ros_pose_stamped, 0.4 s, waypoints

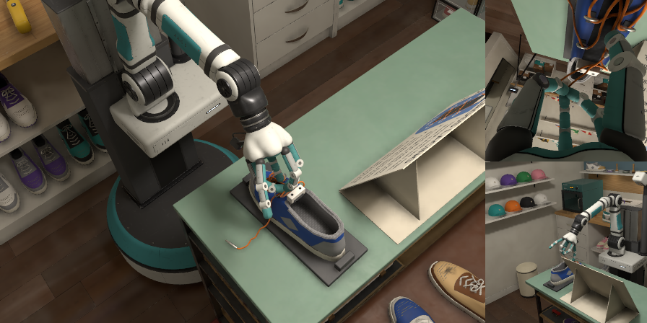R 654 -22 177, 65 -11 -75, 56 74 37, 0, tips 0 -6 135, 89 -29 145, 4 4 136, -7 4 134, -89 -29 145. Base. Camera 1087 -420 1114, -48 33 -81, 66 75 -8
pose: {position: {x: 0.6540, y: -0.0223, z: 0.1774}, orientation: {x: 0.351, y: 0.868, z: 0.074, w: 0.344}}
gripper: {position: 0.0000}
thumb: {thumb_x: 0.0000, thumb_y: -0.0063, thumb_z: 0.1351}
index: {index_x: 0.0892, index_y: -0.0291, index_z: 0.1448}
middle: {middle_x: 0.0040, middle_y: 0.0041, middle_z: 0.1357}
ring: {ring_x: -0.0069, ring_y: 0.0045, ring_z: 0.1338}
little: {little_x: -0.0888, little_y: -0.0291, little_z: 0.1453}
base: {forward: 0.0000, left: 0.0000, turn_left: 0.000}

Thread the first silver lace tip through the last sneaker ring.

pose: {position: {x: 0.6550, y: -0.0267, z: 0.1761}, orientation: {x: 0.399, y: 0.845, z: 0.053, w: 0.353}}
thumb: {thumb_x: 0.0000, thumb_y: 0.0046, thumb_z: 0.1255}
index: {index_x: 0.0889, index_y: -0.0290, index_z: 0.1449}
middle: {middle_x: -0.0038, middle_y: -0.0046, middle_z: 0.1277}
ring: {ring_x: 0.0010, ring_y: -0.0011, ring_z: 0.1270}
little: {little_x: -0.0885, little_y: -0.0290, little_z: 0.1454}
base: {forward: 0.0001, left: -0.0001, turn_left: 0.000}
